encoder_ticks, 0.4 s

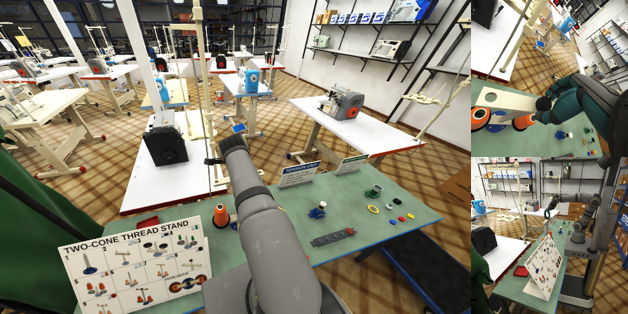R joints 35 -28 30 123 -6 51 34, 389 -27 359, -2 0 -100, 82 -58 -1, 36, tips 13 15 105, 17 63 105, 3 64 105. Torso joints 573. Base. Camera 18 129 775, 72 -27 -64, -36 -93 0
2444,1729,2389,3447,1975,2623,2433,36,13,15,105,17,63,105,3,64,105,573,0,0,2048

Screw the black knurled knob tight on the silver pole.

2072,1799,1906,3432,2288,2627,1527,36,13,15,105,17,63,105,3,64,105,573,0,0,2048
